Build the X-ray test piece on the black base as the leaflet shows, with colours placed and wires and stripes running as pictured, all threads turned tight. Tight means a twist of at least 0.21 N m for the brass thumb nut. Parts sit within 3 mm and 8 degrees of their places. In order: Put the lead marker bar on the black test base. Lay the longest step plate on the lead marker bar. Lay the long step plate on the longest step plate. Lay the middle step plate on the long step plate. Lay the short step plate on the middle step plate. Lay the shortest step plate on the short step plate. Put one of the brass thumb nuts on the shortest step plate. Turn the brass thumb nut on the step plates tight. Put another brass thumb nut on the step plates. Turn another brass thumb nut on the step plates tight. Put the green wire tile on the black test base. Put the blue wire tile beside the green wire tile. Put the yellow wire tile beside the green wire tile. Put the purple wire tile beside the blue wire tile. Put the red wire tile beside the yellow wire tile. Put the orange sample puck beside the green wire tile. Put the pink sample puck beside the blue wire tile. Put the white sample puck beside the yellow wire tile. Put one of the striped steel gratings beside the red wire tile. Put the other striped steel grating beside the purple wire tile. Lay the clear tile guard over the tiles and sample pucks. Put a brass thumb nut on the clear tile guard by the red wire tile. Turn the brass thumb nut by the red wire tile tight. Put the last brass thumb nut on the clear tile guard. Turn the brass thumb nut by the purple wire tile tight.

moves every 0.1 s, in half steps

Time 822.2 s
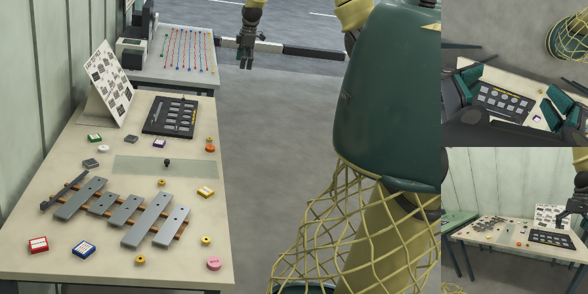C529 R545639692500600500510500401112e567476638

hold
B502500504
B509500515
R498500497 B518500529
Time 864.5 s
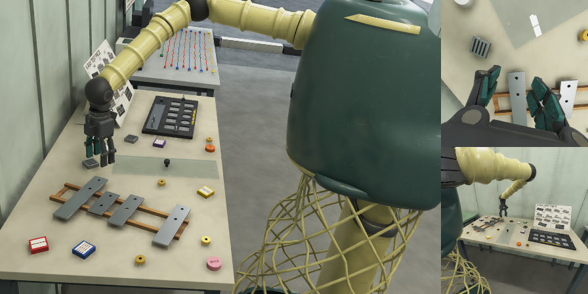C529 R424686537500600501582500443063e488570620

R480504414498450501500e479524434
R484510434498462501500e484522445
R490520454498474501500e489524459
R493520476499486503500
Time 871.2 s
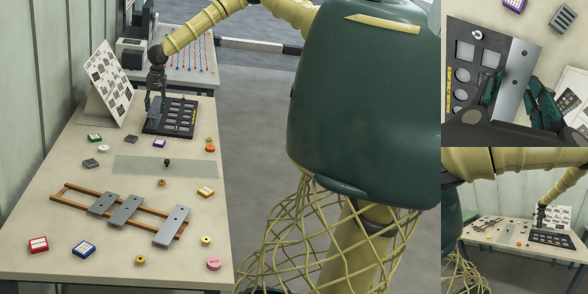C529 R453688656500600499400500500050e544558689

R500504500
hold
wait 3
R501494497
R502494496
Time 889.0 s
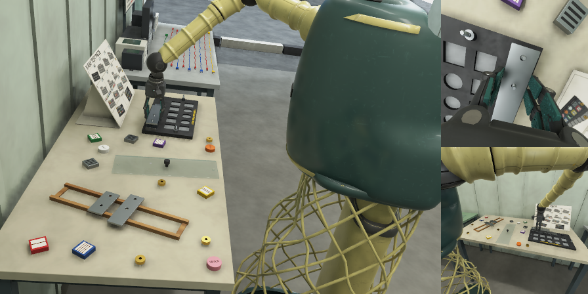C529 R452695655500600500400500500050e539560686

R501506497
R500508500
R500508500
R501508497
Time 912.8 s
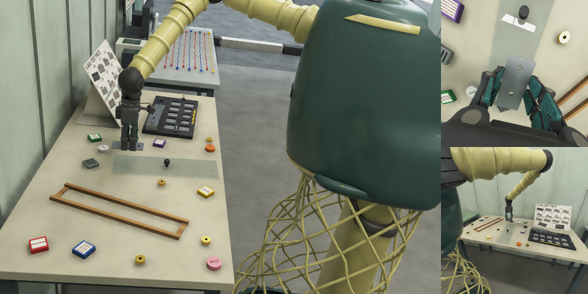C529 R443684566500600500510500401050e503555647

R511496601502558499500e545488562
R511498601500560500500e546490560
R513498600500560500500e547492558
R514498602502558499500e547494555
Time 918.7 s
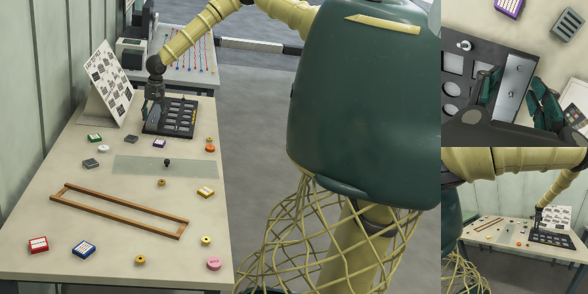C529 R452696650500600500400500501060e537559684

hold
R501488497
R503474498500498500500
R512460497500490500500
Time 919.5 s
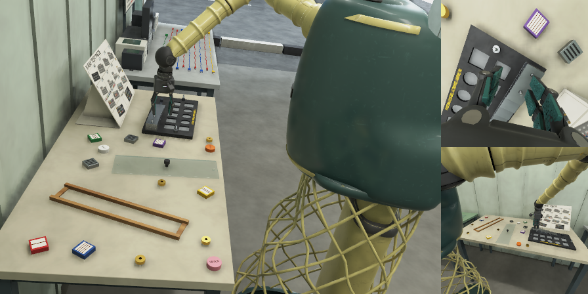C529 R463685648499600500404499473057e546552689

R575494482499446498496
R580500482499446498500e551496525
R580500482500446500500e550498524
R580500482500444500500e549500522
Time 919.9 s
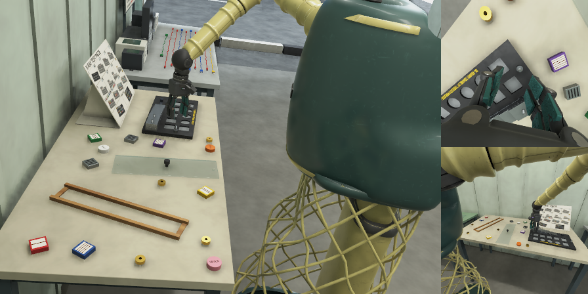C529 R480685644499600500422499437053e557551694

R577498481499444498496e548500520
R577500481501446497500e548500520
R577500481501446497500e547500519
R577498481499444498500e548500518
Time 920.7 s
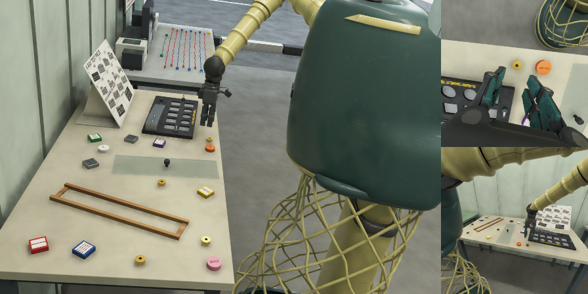C529 R513687638500600500491500400045e578551702

R535528491502476499500e498512501
R518526495500488500500
R508520497500496500500
R503510498
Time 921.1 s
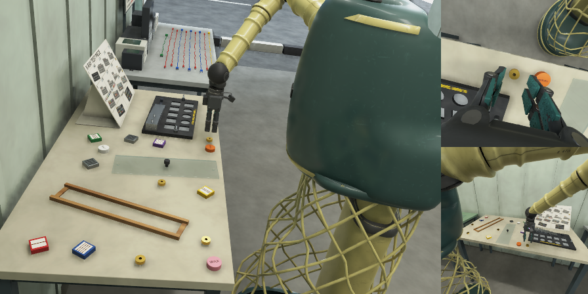C529 R516692637500600500499500400045e577554702

hold
hold
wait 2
R499518498
R499536498
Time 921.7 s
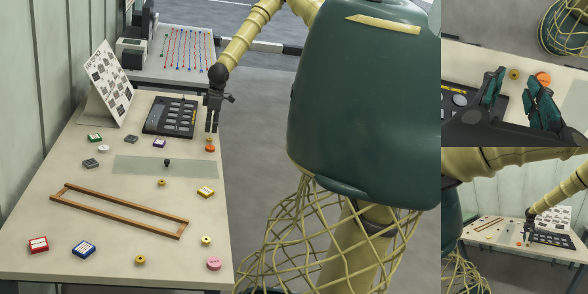C529 R516694637500600500499500400045e576554702

R499550498
R498552501
R500542500e478526496
R502528499
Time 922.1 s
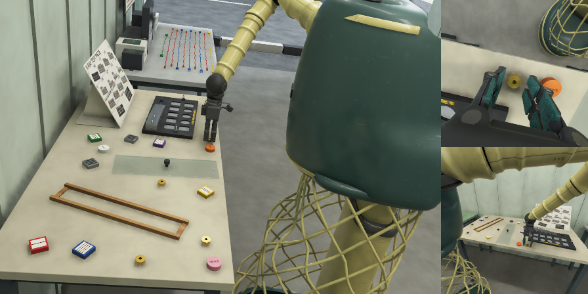C529 R516703637500600500499500400045e569559700

R502514499
hold
hold
R502500499500500500468
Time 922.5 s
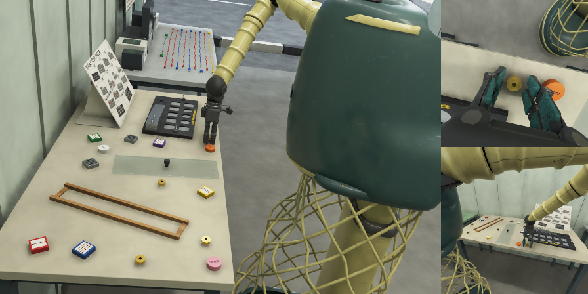C529 R516706637500600500499500400045e568560700

R502500499
hold
hold
hold
hold
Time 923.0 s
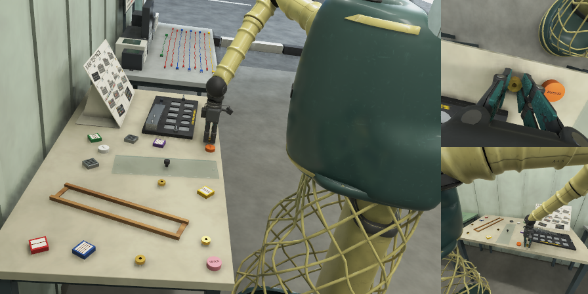C529 R516706637500600500499500400023e568560700

R499486498500500500490
R499470498
R499444498500498500500
R494424499500496500500e541464506
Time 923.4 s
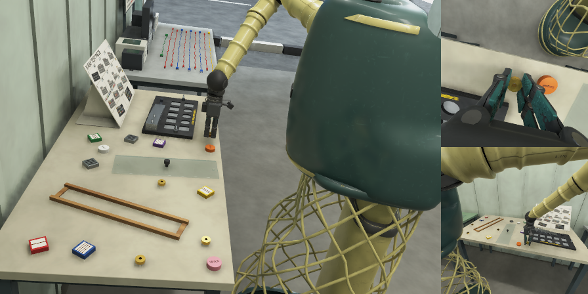C529 R516698637499600500500500400023e572557701

R478418500500490500500e530458501
R462424502501482497500e508456494
R435442504501470497500e471458483
R412464507500460500500e443464474
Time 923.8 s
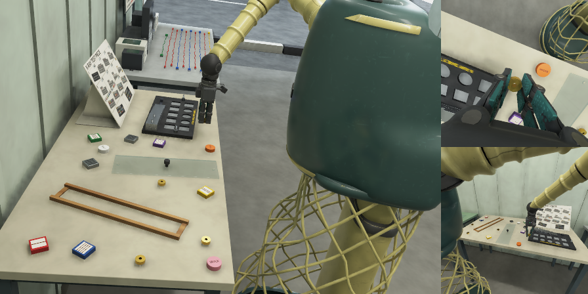C529 R505683638500600500517500402023e574548700

R397484510500454500500e424472467
R392494509500450500500e420486465
R389498508499448503500e422496464
R390498510499448503500e429502467
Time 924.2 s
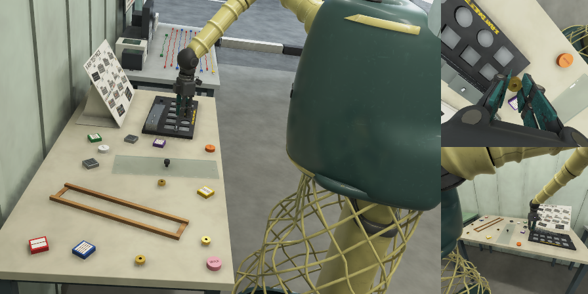C529 R482682640501600499552499415023e557544692

R393498510501450502500e435510469
R395498509501450502500e438518470
R405500510499454503500
R416504509499460503500
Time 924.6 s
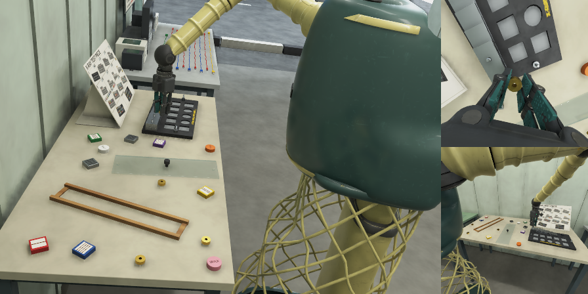C529 R460682642501600499579499438023e543547686

R441510506499472503500
R462516502501482502500
R481516501501490502500
R494514502501496502500e496516501
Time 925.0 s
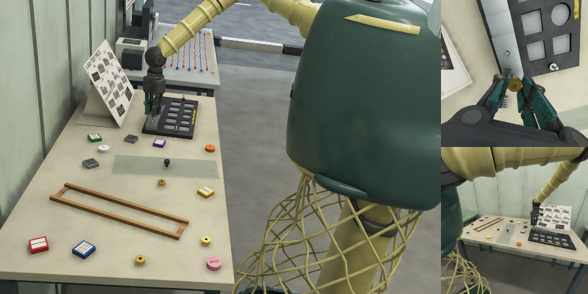C529 R453686642500600500586499449023e536551682

R498508501e502508503
Re501504502
hold
hold
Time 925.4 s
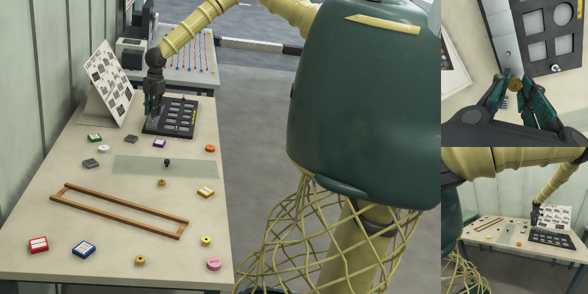C529 R452687642500600500586500449023e536552682

hold
hold
hold
R502502499
R501506497
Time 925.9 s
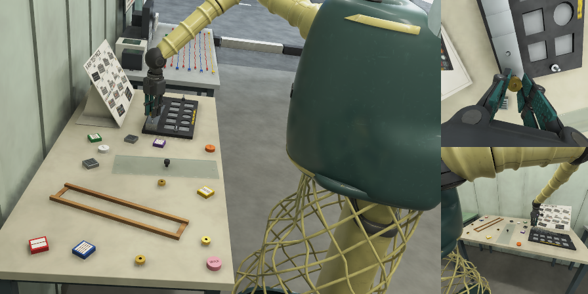C529 R453687642500600500586500449023e536552682

R501510497
R501510497
R499510498
R500510500
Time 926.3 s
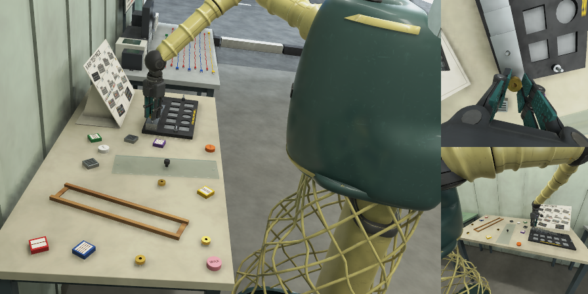C529 R452689642500600500586500449023e535553682

R502510499
R502510499
R501510497
R501512497
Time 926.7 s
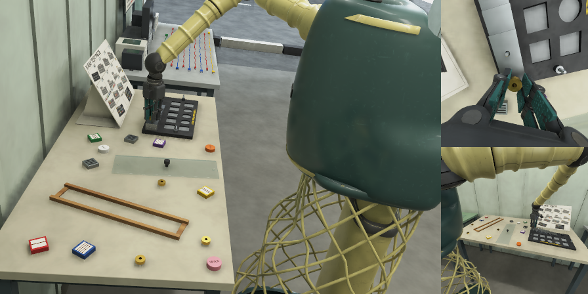C529 R452692642500600500586500449023e534554681

R502510499
R502510499
hold
R502498499
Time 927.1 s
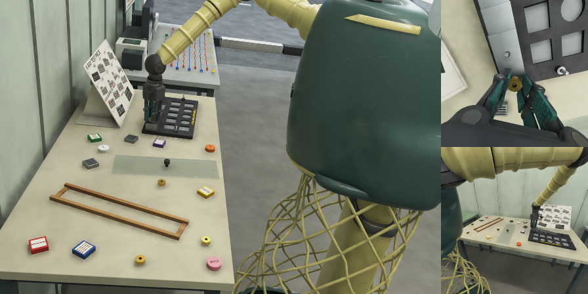C529 R452693642499600500586500449023e534555681

hold
hold
hold
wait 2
R501498497500504500500
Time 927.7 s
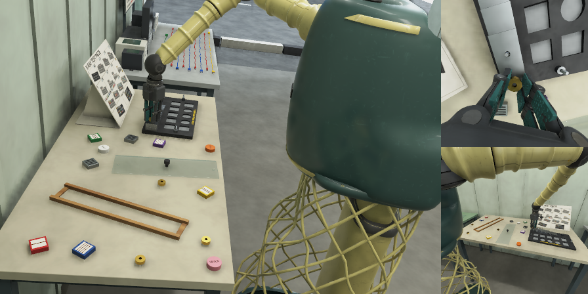C529 R452693642500600500586500449023e534555681

R501500497500518500500
R501500497500532500500
R501500497499544498500
R501500497499554498500
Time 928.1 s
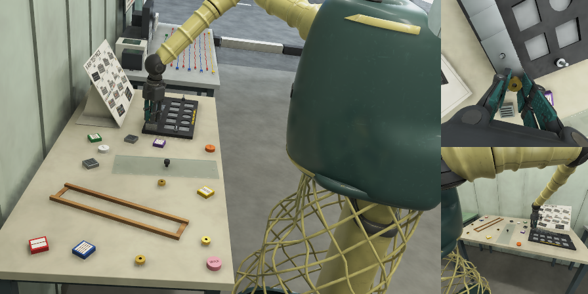C529 R452693642500600500573500432023e533554680

R502500499500564500500
R502500499500568500500
R501500497500570500500
R501500497500570500500
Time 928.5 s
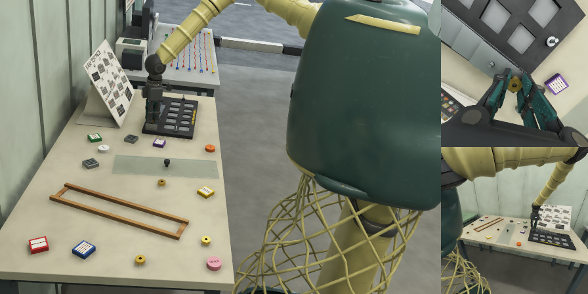C529 R452693642499600500531500405023e530550677

R501500497499570498500
R501500497499570498500
R501500497500570500500
R501500497500570500500
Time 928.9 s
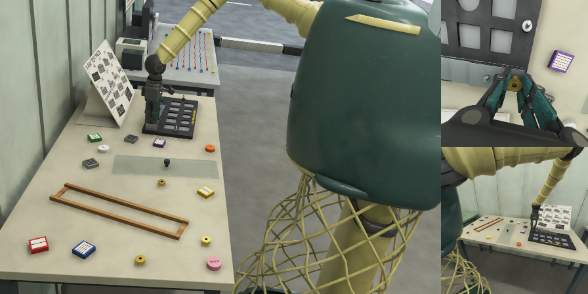C529 R452693642499600500479500402023e526545672

R501500497499570498500
R501500497499570498500
R501498497500570500500
R501498497500570500500
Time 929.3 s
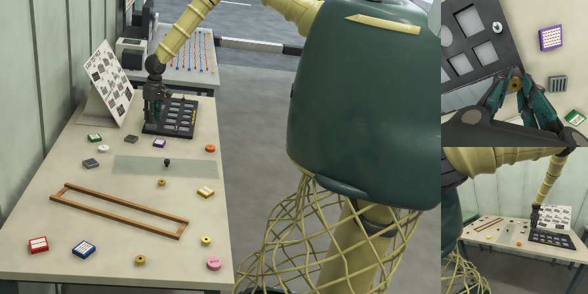C529 R452693642500600500433499426023e522541666

R501498497500568500500
R501498497500568500500
R501498497500570500500
R501498497500570500500
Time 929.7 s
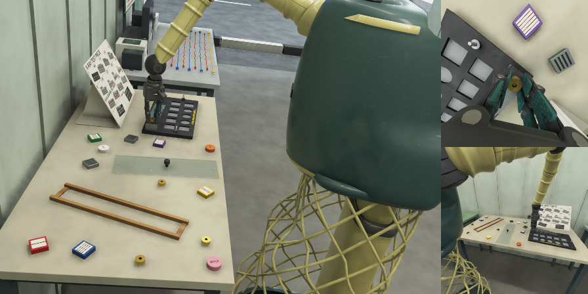C529 R452694642499600500405499470023e517536659

R501498497499570498500
R501498497499570498500
R501498497500570500500
R501498497502570499500
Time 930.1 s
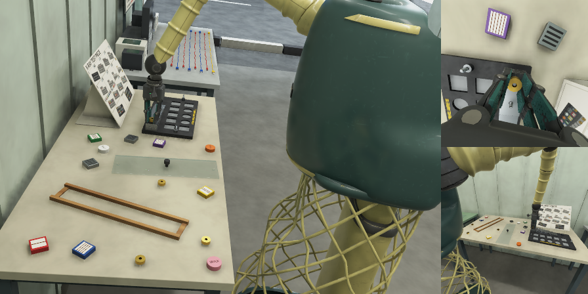C529 R453694642499600499402500522023e512532650

R501498497502570499500
R501498497500568500500
R501498497500568500500
R501498497500564500500
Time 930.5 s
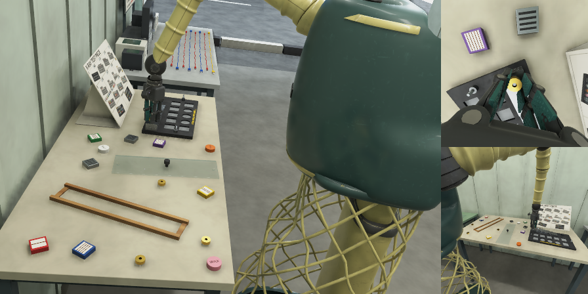C529 R453694642499600500427500568023e507529641

R501498497499552498500
R501496497500530500500
R501496497500510500500
hold
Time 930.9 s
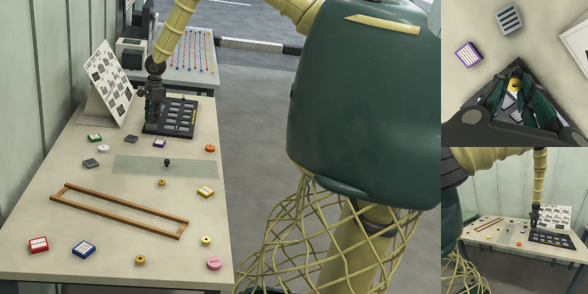C529 R453694642500600500446500584023e505528637

hold
R499498498500494500516
R499498498500482500500e507506517
R499498498500462500500
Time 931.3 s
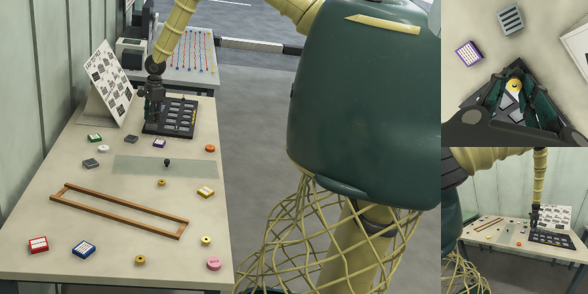C529 R452693642500600500441500581038e506528638

R502500499500432500500
R503500501500408500500e525514551
R500500500500398500500
R500500500500396500500
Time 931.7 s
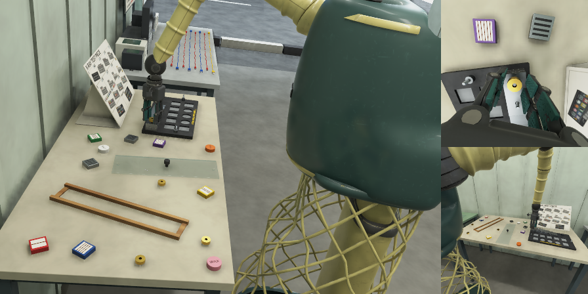C529 R452693642500600500405500531039e511531648

R502500499500396500500e532524558
R502500499500396500500
R500500500500396500500
R499500498500396500500e532530551
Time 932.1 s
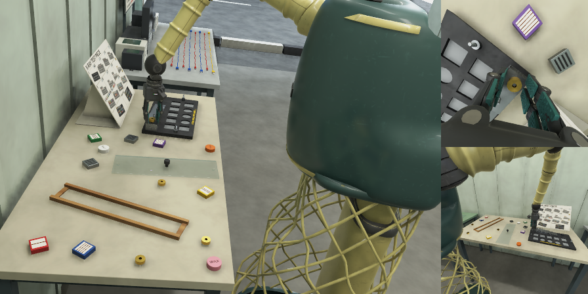C529 R452694642500600500411500455039e517536659

R502500499500396500500
R502500499500396500500
R500500500500396500500e527530540
R499500498500396500500
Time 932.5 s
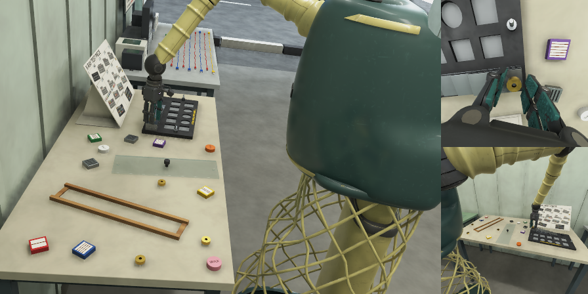C529 R452694642500600500460500408039e523542668

R502500499498396501500e525530534
R502500499498394501500
R500498500500394500500e520526525
R499498498500396500500
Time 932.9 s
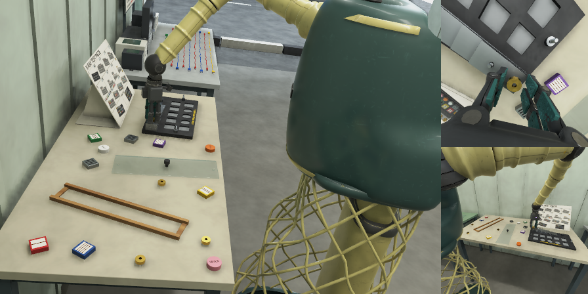C529 R452693642500600500546500411039e528548674

R501500497500396500500e516524520
R501500497500396500500
R502500499500396500500e513520515
R500500500498396501500
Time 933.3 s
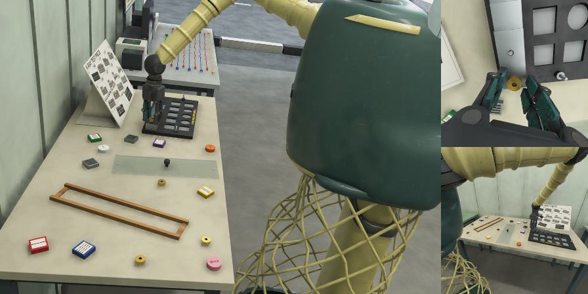C529 R452693642500600500592500461039e531552678

R500500500498396501500e516518516
R499498498499394503500
R502500499501394502500e511518512
R501498497500396500500
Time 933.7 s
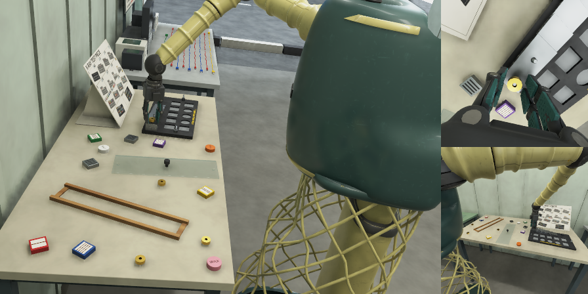C529 R452694642500600500593501538039e534556681

R502500499500396500500e508514509
R499498498500396500500
R502500499500396500500e508514509
R500500500500402500500
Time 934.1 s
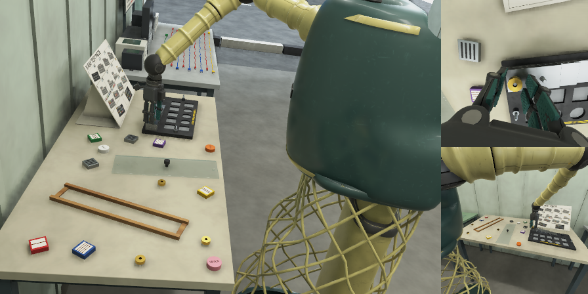C529 R452693642500600500530500595039e535558683

R502500499498426501500
R499500498498454501500e506508505
R499500498500478500500
hold
